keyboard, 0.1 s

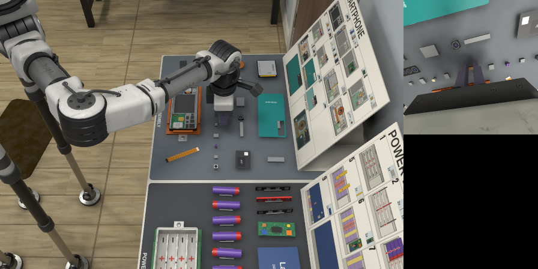R 25 913 763, 0 100 0, -4 0 -100, 12. Base. Camera 936, -3 79 61, 100 4 0

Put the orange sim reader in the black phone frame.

> a12 r7 w2 x3
